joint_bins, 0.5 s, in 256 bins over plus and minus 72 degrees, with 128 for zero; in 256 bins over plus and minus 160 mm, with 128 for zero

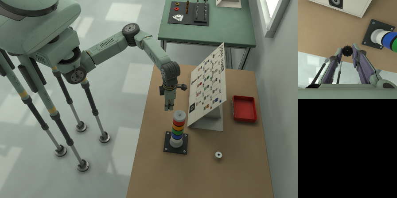R joints -66 101 83 101 78 95 -71, 713 126 142, 0 0 -100, 58 -81 0, 28. Torso joints 616. Base. Camera 1019 -577 1147, -32 53 -78, 87 49 -2

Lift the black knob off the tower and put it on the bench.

125 115 142 137 144 117 166 47 128 128 128 128
